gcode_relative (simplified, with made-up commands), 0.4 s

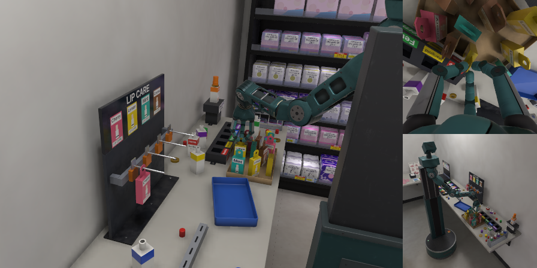R 428 409 123, 0 0 -100, -99 -12 0, 10, tips 0 -12 152, 11 6 153, -13 7 152. Base. Camera -856 243 708, 88 24 -41, 28 -96 5

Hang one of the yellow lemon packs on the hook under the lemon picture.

G91 G1 X0.0 Y0.0 Z-1.0 A0.0 B0.0 C0.0 S0.0
M100 (thumb) 0.0 -0.7 -0.8
M100 (index) 0.2 -0.2 -0.6
M100 (middle) 5.0 -3.3 0.3
